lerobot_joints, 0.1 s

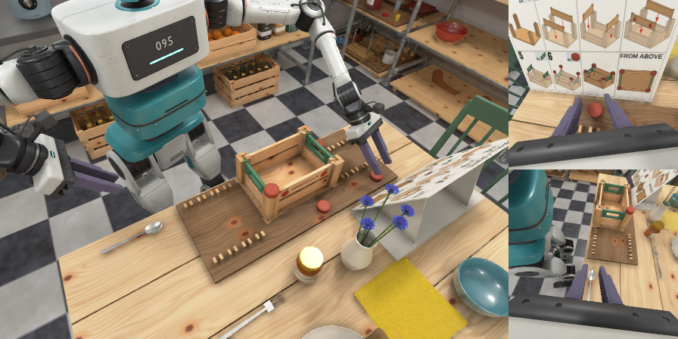R joints 103 116 -94 142 -61 76 -49, 248 -272 241, 15 55 -82, 96 -27 0, 27. L joints 79 58 -105 84 -134 29 57, 656 388 78, 71 -1 -71, -1 -100 0, 54. Torso joints 357. Base. Camera 774 -357 801, -43 47 -77, 73 68 1
{"right_j1.pos": 103.4, "right_j2.pos": 116.1, "right_j3.pos": -94.4, "right_j4.pos": 142.0, "right_j5.pos": -61.3, "right_j6.pos": 75.8, "right_j7.pos": -49.1, "right_grip.pos": 21, "left_j1.pos": 78.6, "left_j2.pos": 58.4, "left_j3.pos": -105.3, "left_j4.pos": 83.9, "left_j5.pos": -134.3, "left_j6.pos": 28.8, "left_j7.pos": 56.6, "left_grip.pos": 42, "t1.pos": 357.3, "forward.pos": 0.0, "left.pos": 0.0, "turn_left.pos": 0.0}

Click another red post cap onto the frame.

{"right_j1.pos": 103.4, "right_j2.pos": 116.2, "right_j3.pos": -94.4, "right_j4.pos": 142.0, "right_j5.pos": -61.2, "right_j6.pos": 75.8, "right_j7.pos": -49.1, "right_grip.pos": 21, "left_j1.pos": 74.8, "left_j2.pos": 57.1, "left_j3.pos": -104.1, "left_j4.pos": 81.3, "left_j5.pos": -137.8, "left_j6.pos": 26.7, "left_j7.pos": 58.9, "left_grip.pos": 42, "t1.pos": 357.3, "forward.pos": 0.0, "left.pos": 0.0, "turn_left.pos": 0.0}
